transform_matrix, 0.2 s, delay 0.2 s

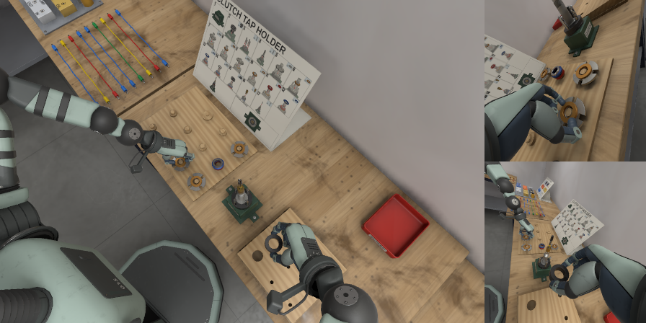R 403 -252 270, -25 37 -90, 83 56 0, 17, tips 13 19 104, 13 59 105, 5 38 53, -8 37 47. L 449 128 20, -6 -6 -100, -73 68 0, 18, tips 14 -18 91, 14 -59 92, 6 -38 53, -8 -35 48. Base. Camera 325 -253 847, 28 26 -93, 63 -77 -3
right matrix: -0.501 0.829 -0.248 0.403 0.742 0.559 0.369 -0.252 0.445 0.001 -0.895 0.270; gripper: 0.017; thumb: 0.013 0.019 0.104; index: 0.013 0.059 0.105; middle: 0.005 0.038 0.053; ring: -0.008 0.037 0.047
left matrix: -0.679 -0.732 -0.060 0.449 -0.730 0.681 -0.058 0.128 0.084 0.005 -0.996 0.020; gripper: 0.018; thumb: 0.014 -0.018 0.091; index: 0.014 -0.059 0.092; middle: 0.006 -0.038 0.053; ring: -0.008 -0.035 0.048
base: 0.000 0.000 0.000

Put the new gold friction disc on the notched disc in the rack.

right matrix: -0.501 0.829 -0.248 0.403 0.742 0.559 0.370 -0.253 0.446 0.001 -0.895 0.270; gripper: 0.002; thumb: 0.015 0.039 0.098; index: 0.016 0.039 0.099
left matrix: -0.678 -0.732 -0.060 0.448 -0.730 0.681 -0.057 0.128 0.083 0.004 -0.997 0.019; thumb: 0.014 -0.017 0.091
